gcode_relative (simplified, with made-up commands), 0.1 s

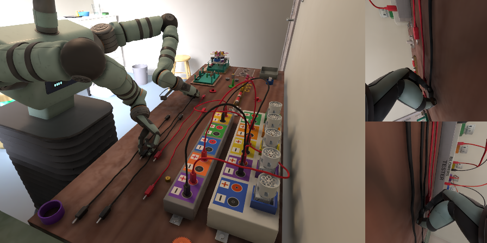R 481 -84 10, 2 -76 -65, 100 1 2, 5, tips 12 27 104, 13 52 105, 5 37 63. L 481 378 10, 1 75 -66, -100 0 -2, 11, tips 12 -23 104, 13 -56 105, 5 -36 62. Base. Camera 798 -531 437, -33 79 -51, 93 38 -1

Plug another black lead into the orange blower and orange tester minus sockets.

T1 G91 G1 X0.0 Y0.0 Z0.0 A0.0 B0.0 C0.0 S0.0
T1 M100 (thumb) 0.0 1.0 -0.9
T2 G91 G1 X0.0 Y0.0 Z0.0 A0.0 B0.0 C0.0 S4.4
T2 M100 (thumb) 0.0 -1.0 0.0
